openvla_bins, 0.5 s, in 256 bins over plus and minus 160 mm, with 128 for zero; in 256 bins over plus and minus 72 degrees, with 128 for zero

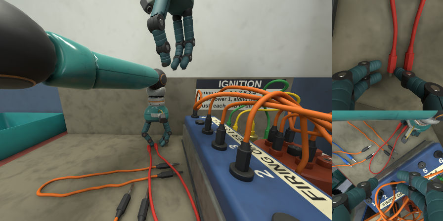R 14 -100 218, 0 97 23, 58 -19 79, 30, tips 0 -24 146, 12 23 146, -12 23 146. L -35 123 431, -1 97 22, -96 6 -28, 20, tips 0 19 145, 12 -18 147, -12 -17 147. Base. Head -4 13. Camera 1069, 0 -97 -23

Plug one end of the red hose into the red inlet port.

128 128 128 128 128 128 62 128 128 128 128 128 128 128 128 128 134 132 123 128 134 130 40 128 128 128 128 128 128 128 128 128 128 128 128 128 128
